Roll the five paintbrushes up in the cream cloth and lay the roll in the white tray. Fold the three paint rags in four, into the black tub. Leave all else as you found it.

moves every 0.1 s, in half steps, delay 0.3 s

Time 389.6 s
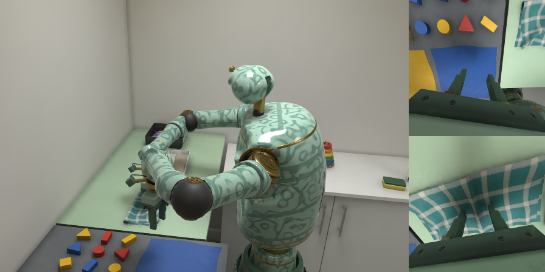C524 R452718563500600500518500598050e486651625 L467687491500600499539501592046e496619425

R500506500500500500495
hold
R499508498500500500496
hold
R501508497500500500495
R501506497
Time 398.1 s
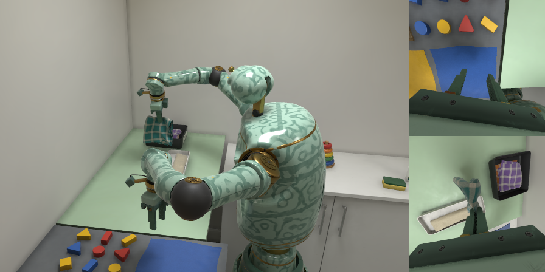C524 R451664658504595531511469594003e516611664 L467687491500600499539501592046e496619425

R501498604513500500500
R504500606513500500500
R506502605512500498500
R508502605510500499500
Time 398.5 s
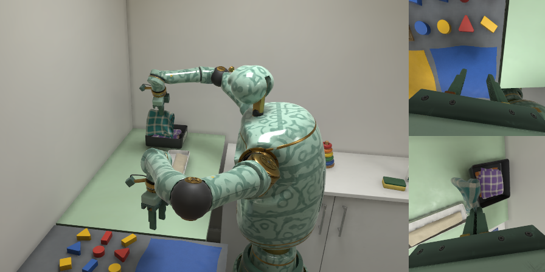C524 R451664680504592539510460591003e520611667 L467687491500600499539501592046e496619425

R507504603511500501500
R507504603511500501500
R507502594511500501500
R506502586510498499500
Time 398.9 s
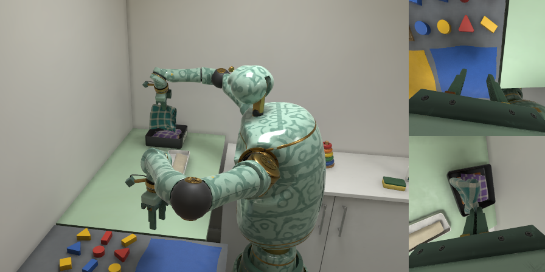C524 R452664702505589545510454588003e521614669 L467687491500600499539501592046e496619425

R504502574510498499500
R504502566508500500500
R502500554506500500500
R501500544506500500500
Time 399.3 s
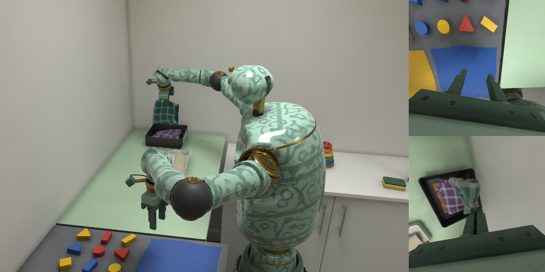C524 R454665721506586551510449586003e519618669 L467687491500600499539501592046e496619425

R501500531
R501500523
R502500512503498501500
hold
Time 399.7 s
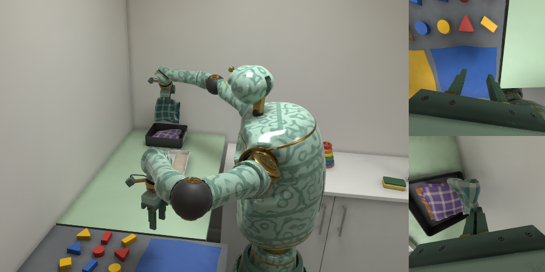C524 R455666732506584554510446583003e514622666 L467687491500600499539501592046e496619425

hold
R500498500
hold
R500498500
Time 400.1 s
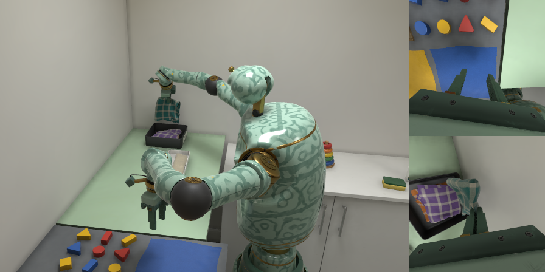C524 R455666734505583555509445583003e514622667 L467687491500600499539501592046e496619425

hold
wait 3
R503506501
R503514503
R506522505500502500500
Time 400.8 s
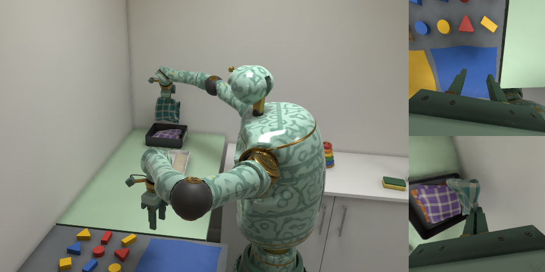C524 R455666734505584555509445583003e514622666 L467687491500600499539501592046e496619425

R505530503
R506540500497500499500
R506546498496500499500
R505546488494500502500
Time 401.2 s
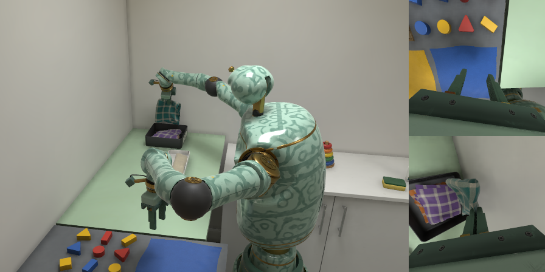C524 R455670735506584555510445583003e514624667 L467687491500600499539501592046e496619425

R502544479494500502500
R501538468494500500500
R498536461494500500500
R497532457
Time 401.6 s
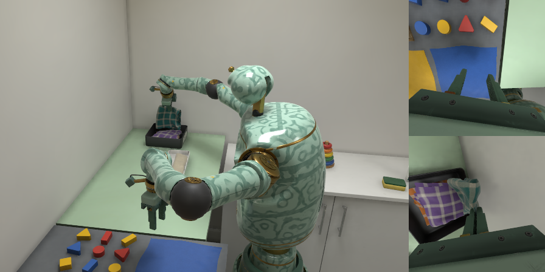C524 R456679733506585552510447584003e515627668 L467687491500600499539501592046e496619425

R495528458496500501500
R496524461494500502500
R496520468
R499514475497500499500
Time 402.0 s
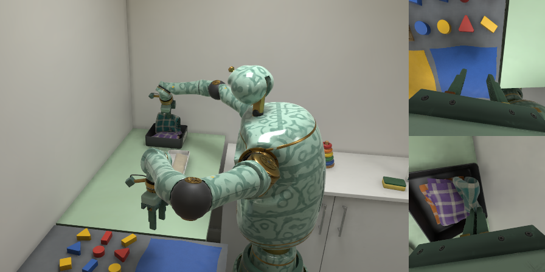C524 R455687724506587549510451586003e518629671 L467687491500600499539501592046e496619425

R499510484
R499506490
hold
hold
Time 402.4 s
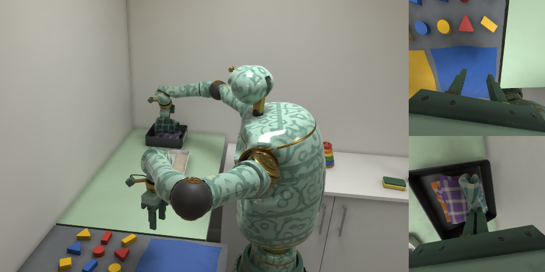C524 R455691719506588547510452587003e519629671 L467687491500600499539501592046e496619425

hold
R501502496
R501506489498500501500
R499512484
R497518478
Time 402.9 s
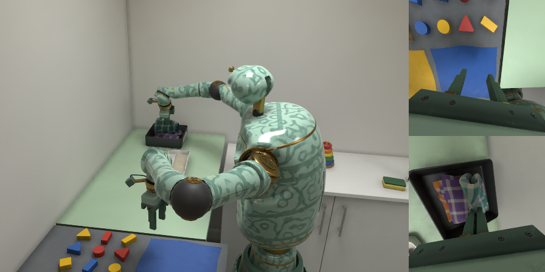C524 R454691718506588547510453587003e519629671 L467687491500600499539501592046e496619425

R497522471
R496526468499500503500
R497532470
R498534473496500501500
